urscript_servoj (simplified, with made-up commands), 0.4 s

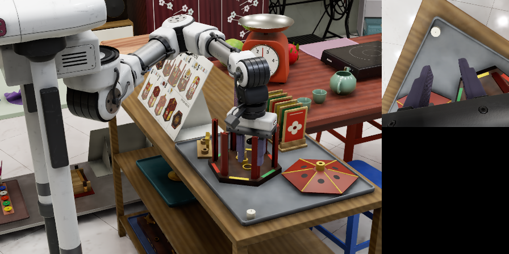R joints -39 98 83 129 -101 -90 -133, 572 -160 161, 0 0 -100, -69 73 0, 38. Torso joints 585. Base. Camera -50 -1342 894, 33 84 -44, 93 -38 -2
servoj([-0.6877, 1.7182, 1.4564, 2.2466, -1.7593, -1.5712, -2.3227])
rq_move(166)
set_torso([0.585])
set_base([0.000, 0.000, 0.0000])

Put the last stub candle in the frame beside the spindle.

servoj([-0.5665, 1.6436, 1.6366, 2.2491, -1.5887, -1.4718, -2.4343])
set_torso([0.583])
